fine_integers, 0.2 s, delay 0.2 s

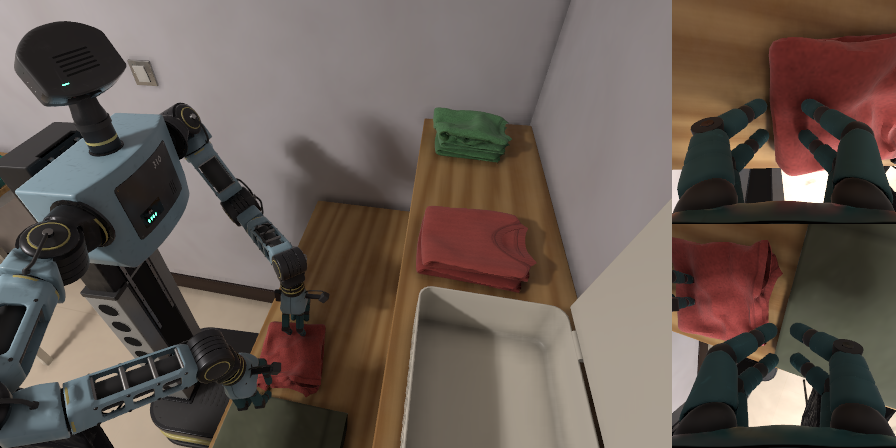R 401 -279 110, 16 20 -97, 21 -96 -16, 12, tips 19 -14 131, 19 14 131, -19 14 131, -19 -14 131. L 425 -61 31, 1 -12 -99, 4 -99 12, 33, tips 19 25 131, 19 -25 131, -19 -25 131, -19 24 131. Base. Camera 663 -604 921, -15 72 -67, 99 16 -5
40113,-27866,11048,-29348,-2957,-2628,1159,1856,-1412,13090,1857,1367,13092,-1857,1422,13129,-1857,-1386,13092,42501,-6112,3093,30253,602,72,3320,1868,2471,13113,1857,-2468,13089,-1857,-2453,13140,-1857,2416,13083,0,0,0

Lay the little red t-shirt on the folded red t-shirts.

40106,-27876,11046,-29347,-2954,-2628,1126,1856,-1358,13107,1857,1401,13103,-1857,1448,13114,-1857,-1374,13096,42414,-6173,1805,30247,596,85,3315,1869,2497,13110,1857,-2410,13081,-1857,-2463,13134,-1857,2427,13078,0,0,-3
